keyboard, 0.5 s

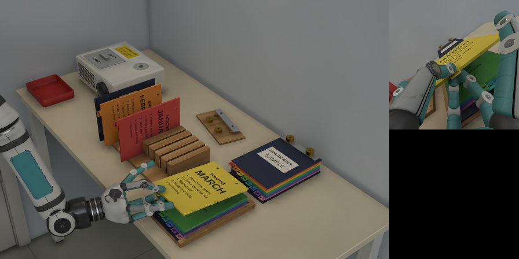R -79 922 1053, 95 -6 32, 7 100 -3, 1, tips 0 -8 146, 89 -29 145, 5 7 146, -6 7 147, -88 -29 145. Base. Camera 1756, 0 57 82, 100 -1 0

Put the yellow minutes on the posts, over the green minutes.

> f7 z20 thumb 0 1 0 ring -1 -1 0
